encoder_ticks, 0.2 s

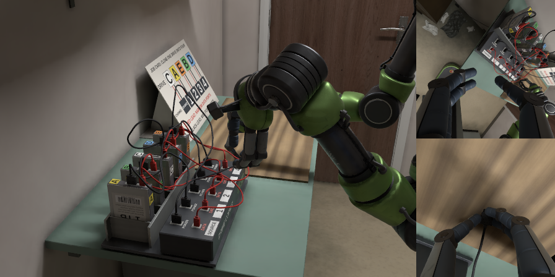R joints 16 10 87 30 -73 122, 563 -312 28, 0 -6 -100, -78 -62 4, 12, tips 0 -16 146, 12 8 147, -12 17 147. L joints 22 6 137 61 -103 139, 470 221 315, 27 -27 -92, 52 -77 38, 32, tips 0 25 145, 12 -24 147, -12 -24 146. Torso joints 722. Base. Camera 330 953 690, 24 -87 -43, -97 -25 -2
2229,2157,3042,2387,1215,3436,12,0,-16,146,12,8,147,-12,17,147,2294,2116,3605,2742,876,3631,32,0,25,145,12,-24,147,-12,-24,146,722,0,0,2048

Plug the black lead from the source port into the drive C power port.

2229,2156,3054,2387,1203,3444,0,0,-10,144,12,11,149,-12,6,142,2295,2116,3606,2742,876,3631,32,0,25,145,12,-24,146,-12,-24,147,722,0,0,2048
